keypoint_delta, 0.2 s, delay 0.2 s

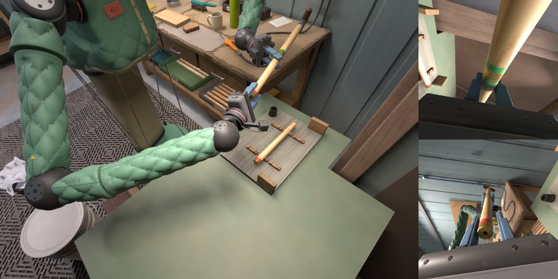R 107 455 526, 53 1 85, 28 94 -18, 34. L 209 457 682, 48 -1 -88, 1 -100 2, 25. Camera 752, -7 80 60, 100 9 0

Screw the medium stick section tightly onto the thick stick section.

R489496476493527507503519491 L527500547499526499500476501
